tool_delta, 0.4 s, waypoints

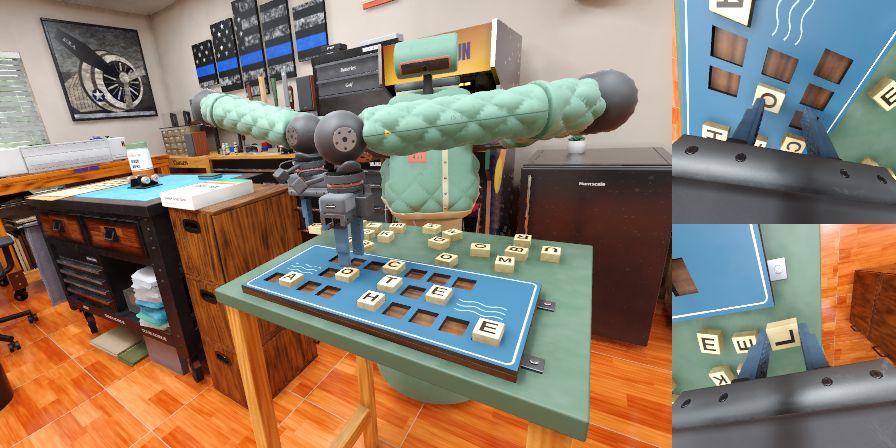R -68 240 775, 0 100 0, -85 0 52, 35. L 5 244 579, 0 100 0, 48 0 88, 46. Base. Camera 297, -3 30 95, 100 10 0

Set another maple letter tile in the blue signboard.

R572495494499500441489 L496596499500501435500 B500500500
